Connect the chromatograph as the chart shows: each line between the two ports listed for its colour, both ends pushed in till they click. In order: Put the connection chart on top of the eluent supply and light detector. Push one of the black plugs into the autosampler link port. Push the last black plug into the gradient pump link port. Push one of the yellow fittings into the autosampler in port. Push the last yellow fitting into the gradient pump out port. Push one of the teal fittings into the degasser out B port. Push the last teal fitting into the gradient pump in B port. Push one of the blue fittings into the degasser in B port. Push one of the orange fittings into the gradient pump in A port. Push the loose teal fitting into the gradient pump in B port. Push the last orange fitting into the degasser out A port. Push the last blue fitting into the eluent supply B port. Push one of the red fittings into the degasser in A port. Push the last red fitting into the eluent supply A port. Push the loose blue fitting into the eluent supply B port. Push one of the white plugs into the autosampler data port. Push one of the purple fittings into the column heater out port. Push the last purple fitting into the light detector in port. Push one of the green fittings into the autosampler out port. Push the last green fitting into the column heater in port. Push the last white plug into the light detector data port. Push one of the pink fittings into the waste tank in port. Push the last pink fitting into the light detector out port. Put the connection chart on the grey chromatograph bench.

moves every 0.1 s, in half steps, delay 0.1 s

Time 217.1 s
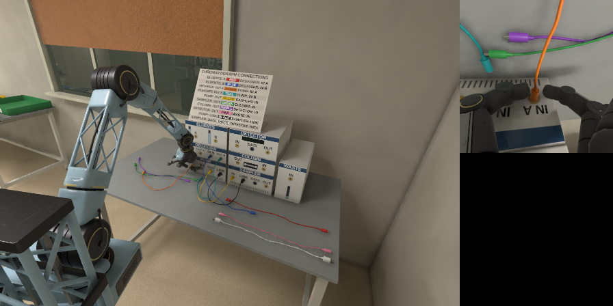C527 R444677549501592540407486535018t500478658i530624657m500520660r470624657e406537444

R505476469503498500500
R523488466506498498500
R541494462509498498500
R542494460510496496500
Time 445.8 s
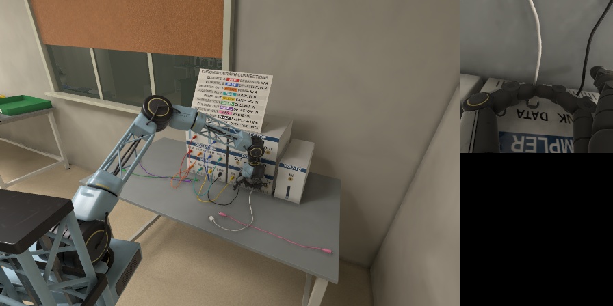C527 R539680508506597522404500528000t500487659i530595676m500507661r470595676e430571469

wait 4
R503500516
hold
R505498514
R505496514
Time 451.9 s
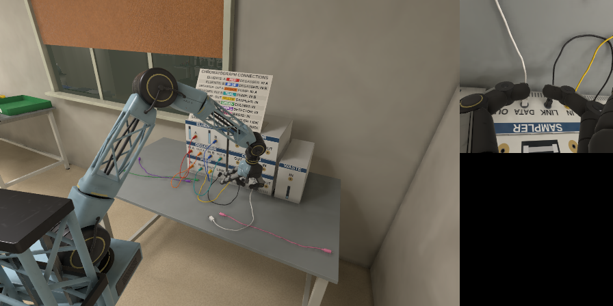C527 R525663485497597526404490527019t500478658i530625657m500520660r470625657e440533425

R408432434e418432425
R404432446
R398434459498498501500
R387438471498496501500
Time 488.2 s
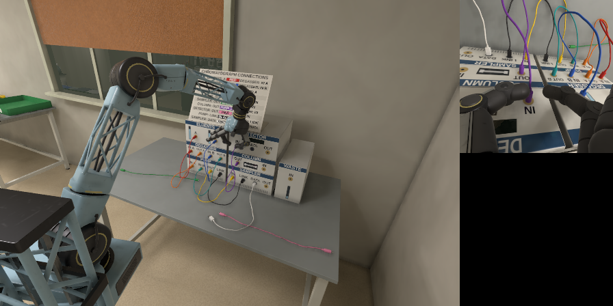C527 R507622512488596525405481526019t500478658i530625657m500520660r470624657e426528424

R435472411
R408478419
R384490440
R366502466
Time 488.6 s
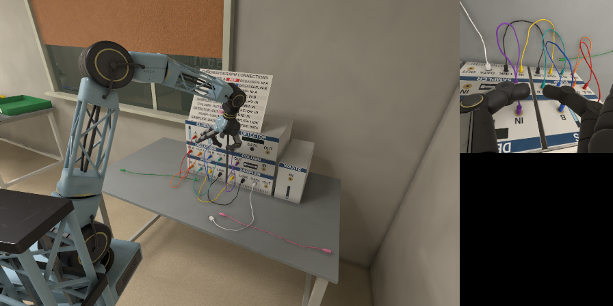C527 R491617495488596526405481526018t500478658i530625657m500520660r470624657e413517403

R361510484498498501500
R360516498497490500500
R361520508497482500500
R364524518500472500500
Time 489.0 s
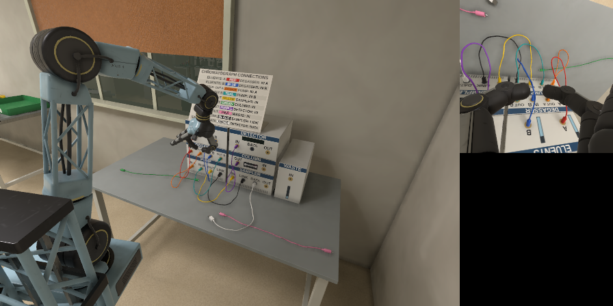C527 R462620492488596525404482522018t500478658i530625657m500520660r470624657e404512389

R366526527502466499500
R369530535502462499500
R370534542502458499500
R378538551503454500500
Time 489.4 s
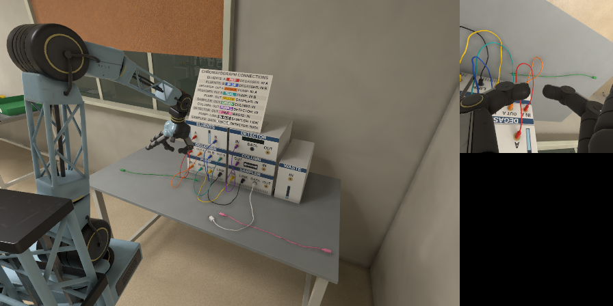C527 R433626499484596522401484497018t500478658i530625657m500520660r470624657e401512389

R381538559503452500500
R385540566504452499500
R388542572506450500500e482520577
R390544572506450500500e480524584
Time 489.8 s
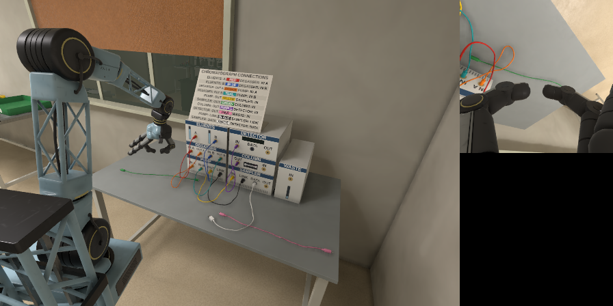C527 R408634511479596517408486463018t500478658i530625657m500520660r470624657e398515402

R392546574506450500500e481528588
R393546575506450500500e484534588
R393546575507450502500e483540590
R393550575505452503500
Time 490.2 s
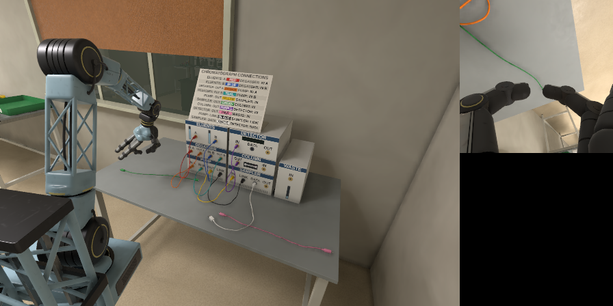C527 R384644527474596511428488431018t500478658i530625657m500520660r470624657e394522421

R395554574505456503500
R399564573505460503500
R406570569507464502500
R418580564504468502500e473568588
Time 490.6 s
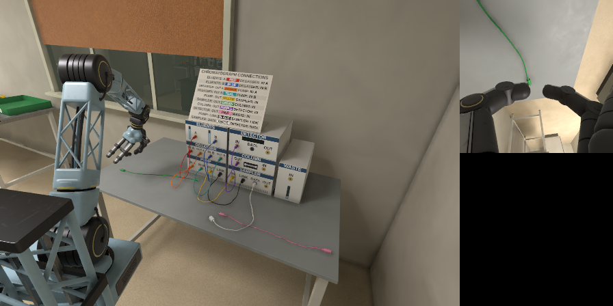C527 R362656542471595504454489412018t500478658i530625657m500520660r470624657e389534441

R428586558504474502500e483570584
R443582547504484502500e501564571
R461570537504492502500e515554556
R471554528e517542544
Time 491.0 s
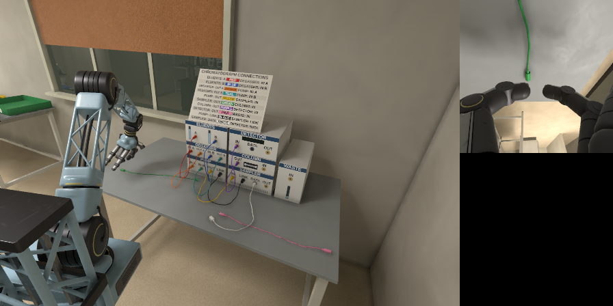C527 R348673553470595500469490405018t500478658i530625657m500520660r470624657e387548457

R479540521
R492520512
R498506504
hold
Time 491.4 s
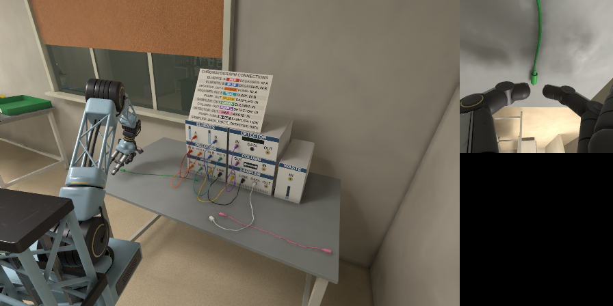C527 R344680556470595501470491405018t500478658i530625657m500520660r470624657e388552461

R502500499
R502504499
R499518498
R495534497
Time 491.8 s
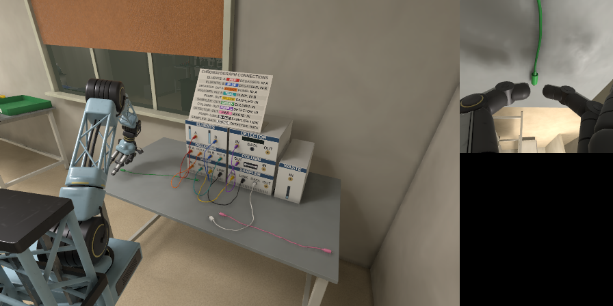C527 R344681556469595501470491405018t500478658i530625657m500520660r470624657e388553462

R492546497e511522519
R493548498501500502500e521526521
R497540500
R499528498
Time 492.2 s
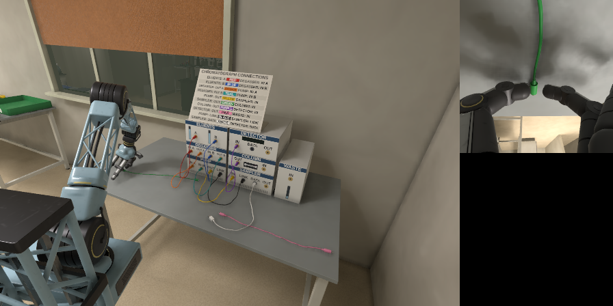C527 R342690556469595501470491405018t500478658i530625657m500520660r470624657e391558466

R499512498
hold
R500510497t500499502
hold
Rm500498500
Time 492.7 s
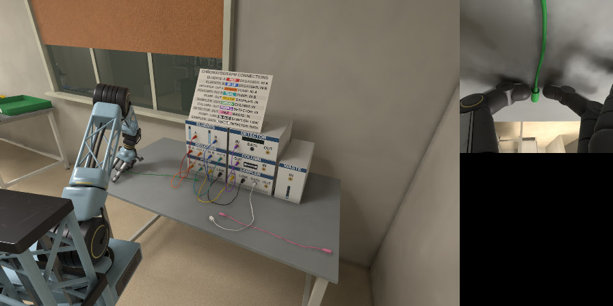C527 R342692556469595502470493405017t500480656i530625657m500520660r470624657e391558466

Rt500502502m500495500
hold
Rt500503502m500495500
Rt500502502m500495500
Rt500502502m500495500
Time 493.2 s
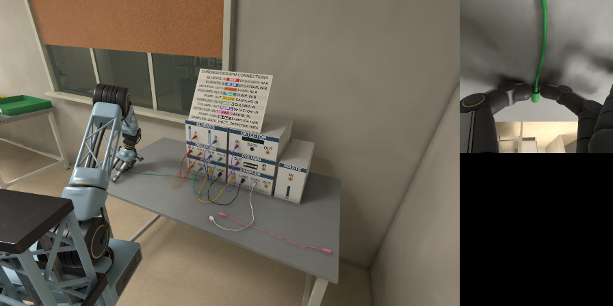C527 R342692556469595502470493405009t500483656i530625657m500514660r470624657e391558466

Rt500502502m500495500
Rt500500501m500496498
Rt500506497i500496503m500487492r500495504
Rt500511493i500493506m500479485r500493506
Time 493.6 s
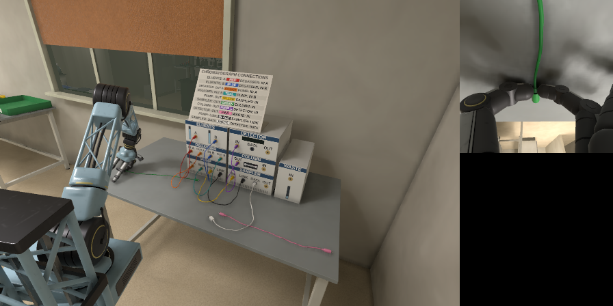C527 R342692556469595502470493405005t500483657i530625657m500511660r470624657e391558466

Rt500513492i500493506m500478484r500493506
Rt500514493i500492506m500479487r500492506
Rt500512494i500492506m500482489r500492506
Rt500510496i500492506m500485492r500492506
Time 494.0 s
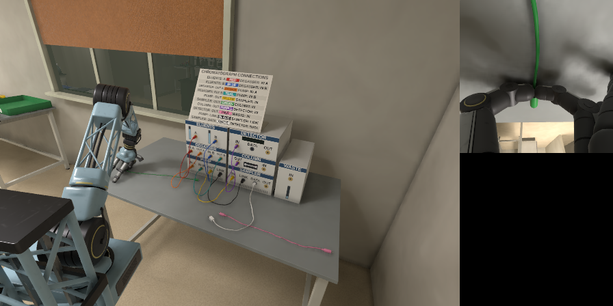C527 R342692556469595502470492405000t500486655i530618662m500506657r470615665e391558466

R499506498t500508497i500492506m500487493r500492505
R499498498t500506498m500490495r500496502
R499492498t500504499i500494504m500493497r500500499
R500484500t500503500i500497502m500496499r500502499
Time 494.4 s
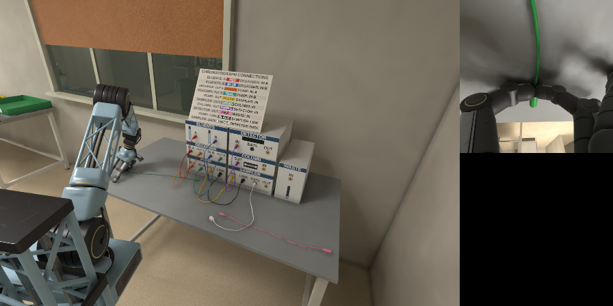C527 R342692556469595501470491405000t500485656i530615665m500507658r470607670e391558466

R501478502t500502500m500497499r500505497
R501474502t500503499m500496498
R500470500t500504498i500498501m500494497r500501499
R500464500i500497502r500498501
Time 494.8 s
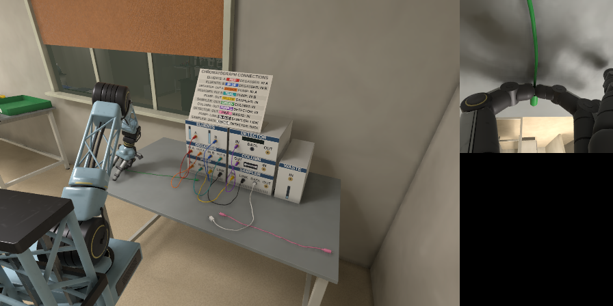C527 R342687556469595502470492405000t500485657i530612667m500507659r470611667e391555464

R500462500t500505498i500496502m500493496r500496503
R500474500i500495503m500492496r500495503
Rt500506497i500494503m500491495r500495503
Ri500494503r500496502
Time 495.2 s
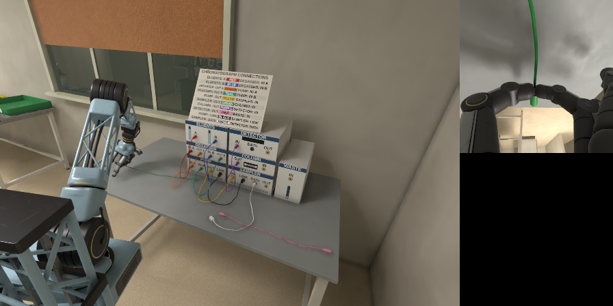C527 R342681556469595502470492405000t500486658i530607670m500507660r470607670e392553462

Rt500507497i500494503m500490494r500495503
Rt500507496i500495503m500489493r500494503
R501490502t500508496i500495503m500488493r500494503
R501466504i500495503r500495502
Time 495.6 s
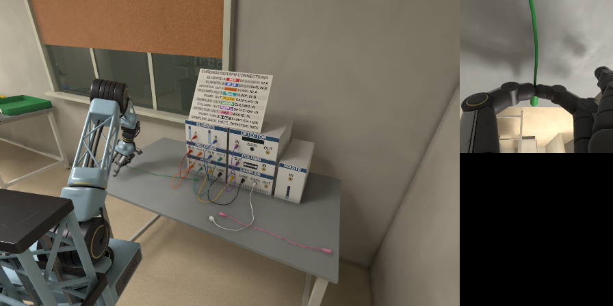C527 R342681556469595502470492405000t500486658i530600673m500507660r470600674e392553461

R501436507i500496502r500496502
R501412507i500497501e496472474
R501392510r500498501e493468471
R501376513t500508495m500486492e495468470
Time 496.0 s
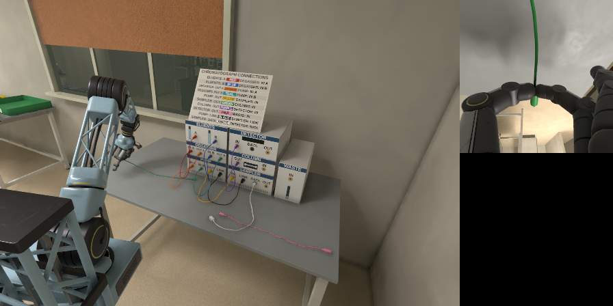C527 R342666557469595502470492405000t500486658i530595676m500507660r470596676e391547456

R500368516t500510494m500484490e498472473
R500366516t500511494m500483489e497478476
R500366516t500512493i500501500m500482488r500501500e497484481
R500364516498502501500i500502499m500481488r500502499e495488486
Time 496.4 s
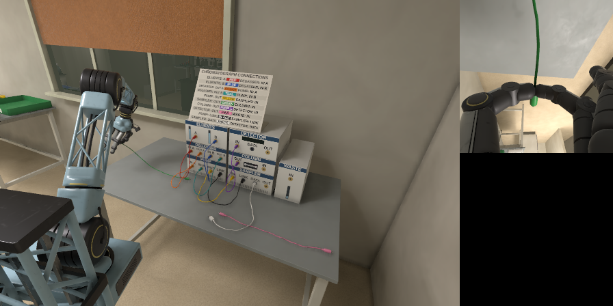C527 R343638560469595502470492405000t500486658i530595676m500507660r470595676e391542450

R501364513497506500500t500513492i500503499m500480487r500503498
R502366509497510500500i500504498r500503498
R506368498497516500500t500514492m500479486
R516370478497520500500t500514491m500478485
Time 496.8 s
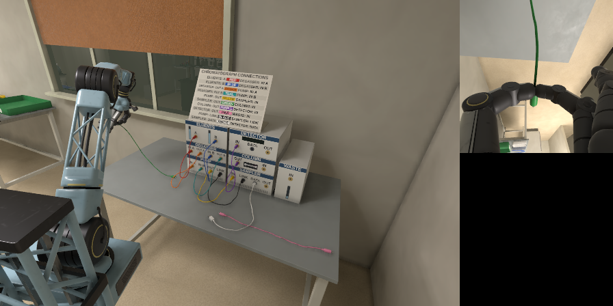C527 R343609562469595503465491407000t500486658i530598674m500507660r470598674e390539447

R524384455499522498500
R533410428499522498500t500515491i500499501m500477484
R541434411497524500500t500515490i500498501m500476483r500499501
R554458404497524500500t500516490r500498501
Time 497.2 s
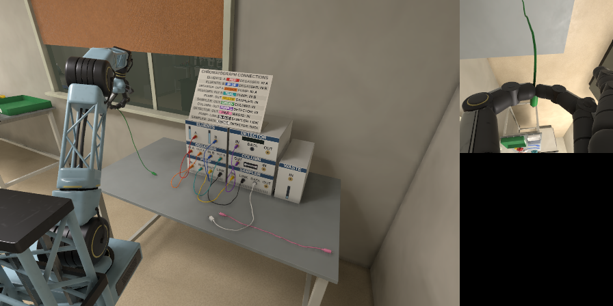C527 R349588551470595507450490414000t500487658i530599674m500507660r470599674e392527430

R564472404497524500500i500498501m500475482
R580482409496526498500t500517489i500498501m500474481r500497501
R594486413494530500500i500498501r500498501
R607492419494532500500i500498501
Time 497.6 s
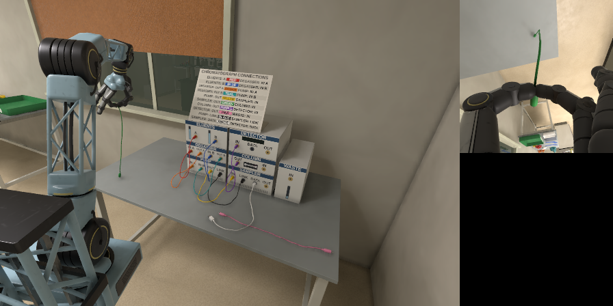C527 R363582531472595511434489426000t500487658i530597675m500507660r470596675e396516406

R617494427494532500500r500499501
R618496434494532500500
R620500440496534498500i500499500
R623502440496534498500r500499500
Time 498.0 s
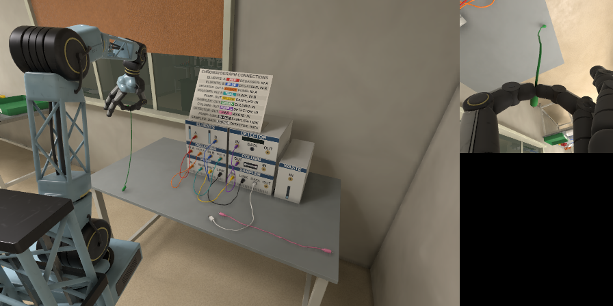C527 R388581516474595515418487444000t500487658i530595676m500507660r470595676e398512388

R623500440494534500500
R624502442494534500500
R623502443494534500500
R621500444496532498500
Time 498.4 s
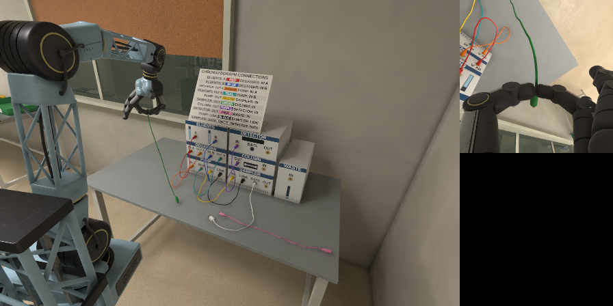C527 R414582503478596519407485467000t500487658i530595676m500507660r470594676e399510378

R621502444496532498500
R624502444497532500500
R624502444496530501500t500516490i500499501m500475483
R625504446496528501500t500514491m500478485r500499501
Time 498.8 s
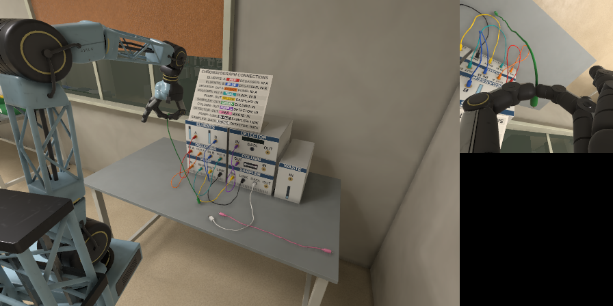C527 R440582491482596522402484490000t500487658i530595676m500507660r470594676e400510374

R625504446497528500500m500477484
R625508446497528500500t500516489m500475482
R624514447497526500500t500515490m500477484
R622526454497522500500t500513491m500479486
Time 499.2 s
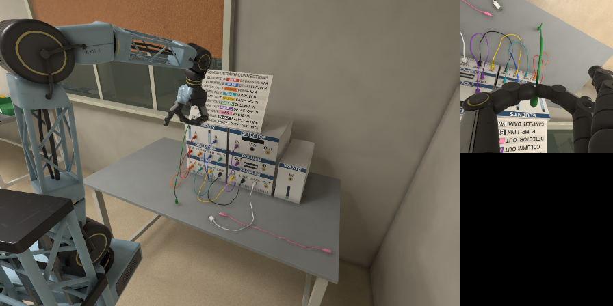C527 R467583480485596524402482511000t500487658i530594677m500507661r470594677e403511377

R619538457497520500500t500515490m500477484
R615556461499518498500t500516489m500475482r500501499
R609572466499514498500t500517489i500501499m500474481
R601584473499508498500
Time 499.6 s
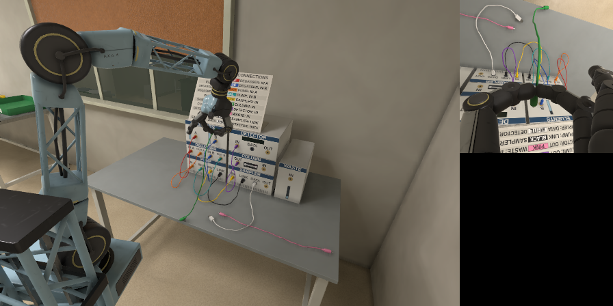C527 R492593471488596524405482524000t500487658i530594677m500507661r470594677e412512385

R595594481
R590602482e557524565
R587604485e556528570
R583602488e556534573
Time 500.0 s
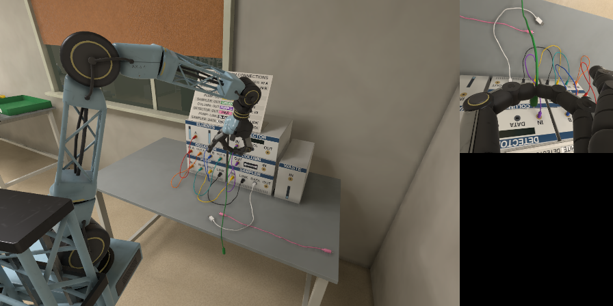C527 R512613466488596524405481527000t500487659i530595676m500507661r470594676e424517399

R582600487e559540576
R579598490e557546577
R574596494e556552576
R569592500e555556574
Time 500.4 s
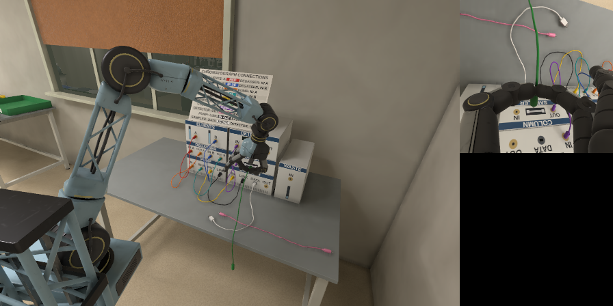C527 R530634464488596524405481526000t500487659i530595676m500507661r470594676e437527415

R560588511e554556567
R555586521e551560564
R546586534e545564567
R539586551e541564562
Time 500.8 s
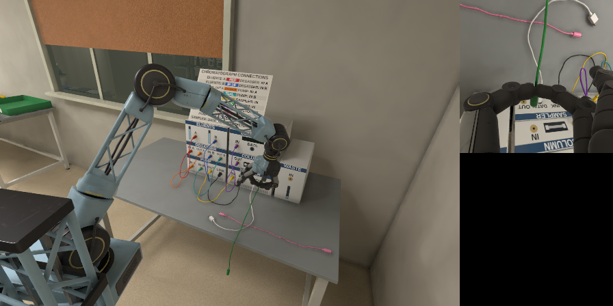C527 R543652466488596524405482527000t500487659i530595676m500507661r470594676e449541430

R531586566e539564554
R523586578e535566552
R516580585e528564550
R510570581e520556544
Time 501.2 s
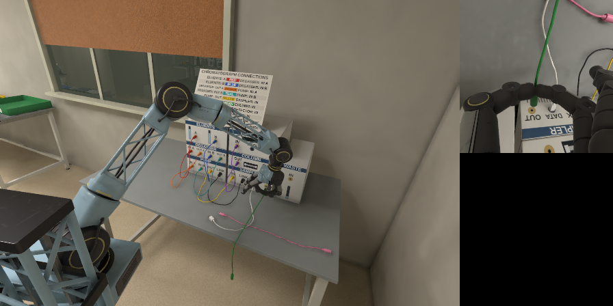C527 R549671480488596523405482527000t500487659i530595676m500507661r470594676e457555441

R506554567e515546535
R504540553
R502526536t500516489i500499501m500475482
R500512516t500513492i500497501m500480487r500497501
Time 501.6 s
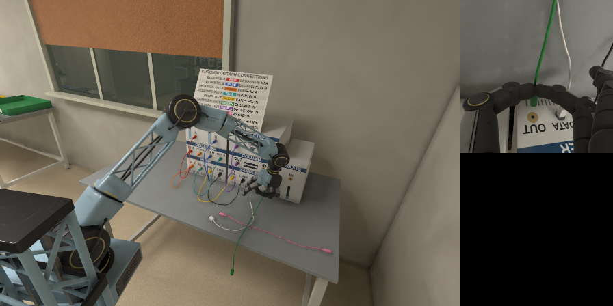C527 R551681492488597523405482527000t500487659i530595676m500507661r470594676e460563447

Rt500509494i500495502m500485491r500496502
Rt500509495i500498501m500486492r500498501
R498500501i500501500r500501500
Ri500502499
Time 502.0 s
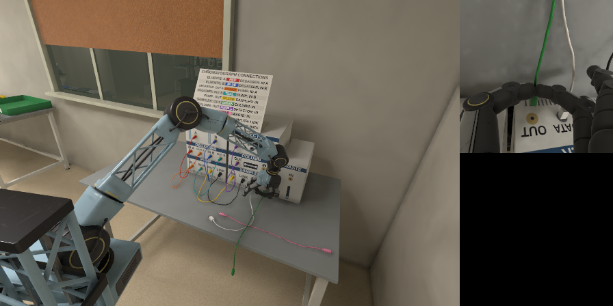C527 R551682493489596524405482526000t500487659i530591678m500507661r470592677e460563447

Ri500502499r500502499
hold
R504494507
R510486521502500499500
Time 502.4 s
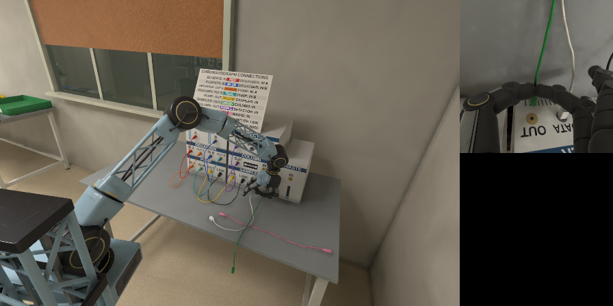C527 R551682494489596524405482526000t500487659i530593677m500507661r470594677e460564447

R512484529i500501500r500501500
R510494526
R506502519
R505504512
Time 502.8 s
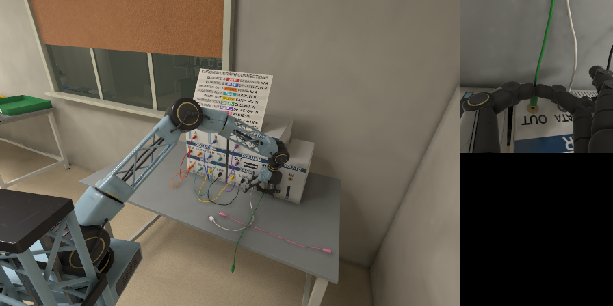C527 R553680499489596524405483526000t500487659i530595676m500507661r470595676e461566448

R502500509
R498496510t500507496i500502499m500490494r500502499
R495496510t500505497i500507496m500493496r500507496
R494494511i500512494r500512494
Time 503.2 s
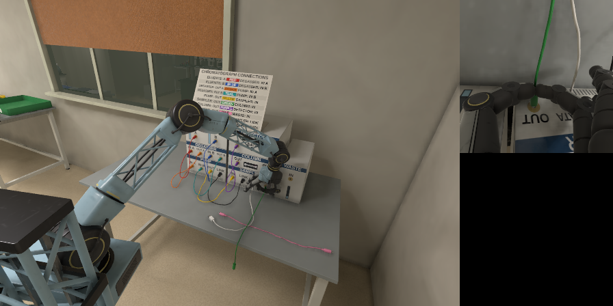C527 R553680500489596524405483527000t500486659i530595676m500507661r470596676e461566448

R495496510i500514493r500513493
Ri500512493r500511493
Ri500508495r500508495
Ri500505496r500506496
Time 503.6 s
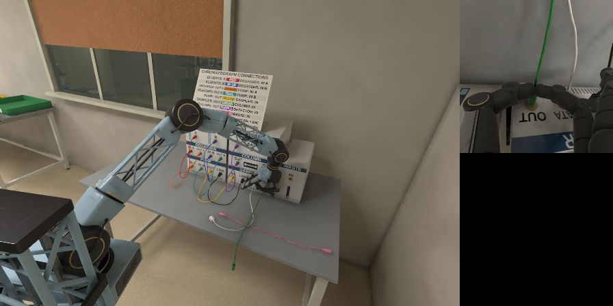C527 R553680501489596524405483527000t500486659i530611668m500507661r470610668e461566448

Ri500504497r500504497
Rr500503498
hold
hold
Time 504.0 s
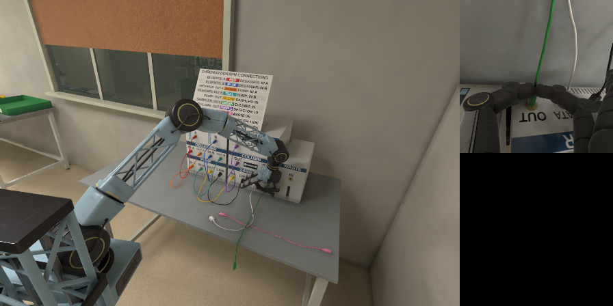C527 R553680501489596524405483527000t500486659i530616664m500507661r470616664e461566448

R498496504
R498494504
R501494507
R502496511
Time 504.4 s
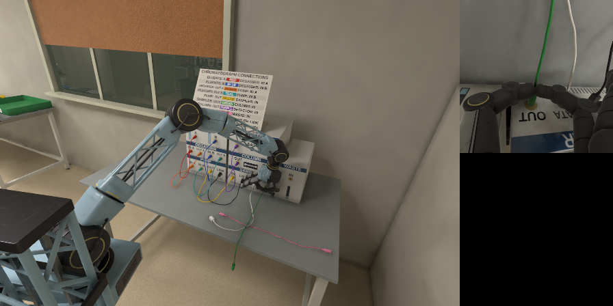C527 R553679501489596524405483527000t500486660i530616664m500507661r470617664e461566448

R503498513
R503496516
R503496516
R502498514
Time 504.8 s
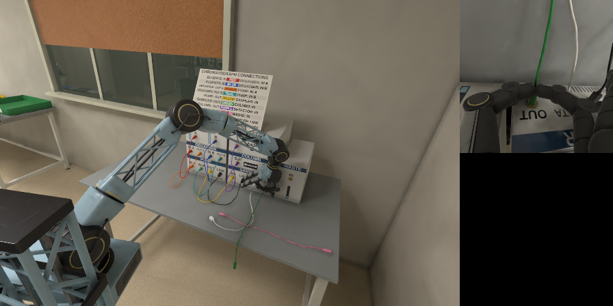C527 R553679502489596524405483527000t500486660i530616664m500507661r470617664e462567449

R502498514
hold
hold
hold
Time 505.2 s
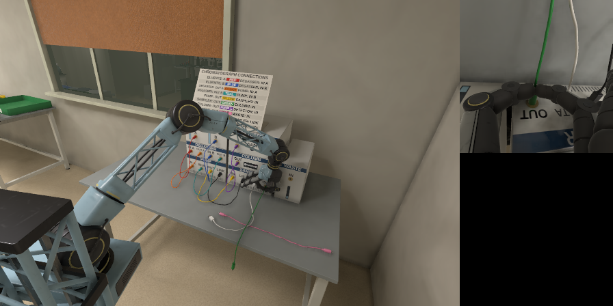C527 R553679502489596524405483527000t500486659i530616664m500507661r470617664e462567449

hold
hold
hold
hold
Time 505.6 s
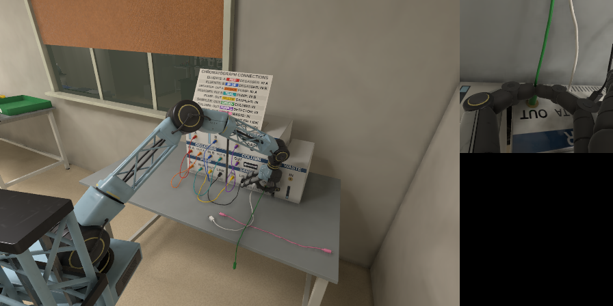C527 R553679502489596524405483527000t500486659i530616664m500507661r470617664e462567449

hold
hold
hold
hold
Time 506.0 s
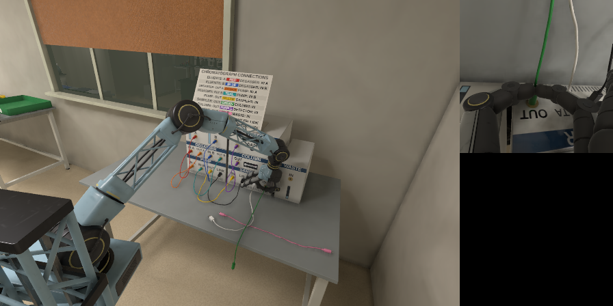C527 R553679502489596524405483527000t500486659i530616664m500507661r470617664e462567449

hold
hold
hold
hold
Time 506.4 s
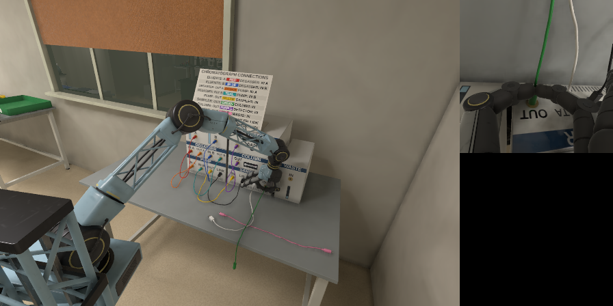C527 R553679502489596524405483527000t500486659i530616664m500507661r470617664e462567449

hold
hold
hold
hold
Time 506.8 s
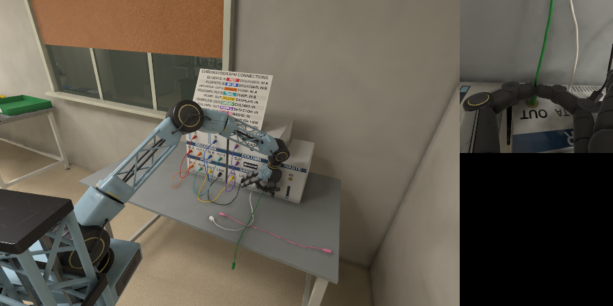C527 R553679502489596524405483527000t500486659i530616664m500507661r470617664e462567449

hold
hold
hold
hold
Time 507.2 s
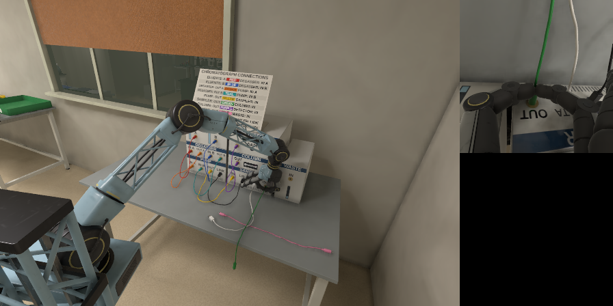C527 R553679502489596524405483527000t500486659i530616664m500507661r470617664e462567449

hold
hold
hold
hold
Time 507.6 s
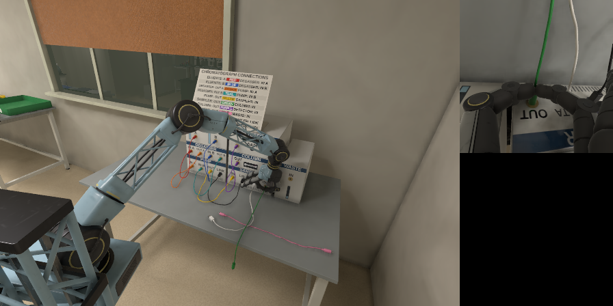C527 R553679502489596524405483527000t500486659i530616664m500507661r470617664e462567449

hold
hold
hold
hold
